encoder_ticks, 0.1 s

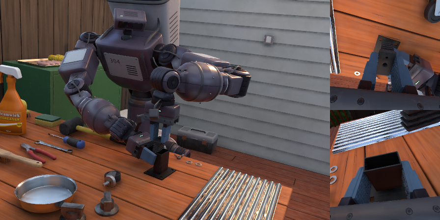R joints 93 -7 -68 48 -80 11 -47, 617 433 53, 13 96 -26, 99 -13 1, 52. L joints 59 84 -24 96 -96 94 30, 678 465 148, 1 0 -100, 9 -100 0, 25. Torso joints 116. Camera 1468 878 474, -86 -44 -26, -48 87 9
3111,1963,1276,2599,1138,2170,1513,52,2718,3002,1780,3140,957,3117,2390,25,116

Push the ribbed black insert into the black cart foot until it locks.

3112,1963,1275,2599,1138,2170,1515,38,2614,3069,1821,3244,1004,3058,2365,12,115
